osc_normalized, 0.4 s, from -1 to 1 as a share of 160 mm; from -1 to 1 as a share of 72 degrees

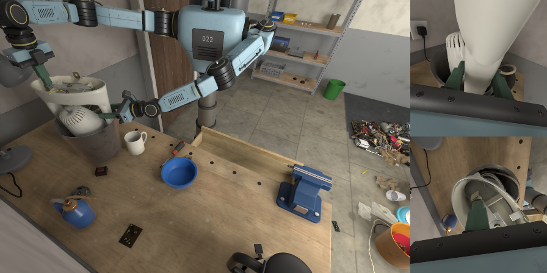R 479 -512 537, -2 -3 -100, -98 18 1, 0. L 441 -357 405, 17 -97 -15, -98 -18 0, 49. Camera 969 153 882, -71 -11 -70, -20 98 5

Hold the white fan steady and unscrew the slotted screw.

[-0.003, -0.002, 0.000, 0.014, 0.020, 0.638, 1.00, 0.000, 0.000, 0.000, 0.000, 0.000, 0.000, 0.30]
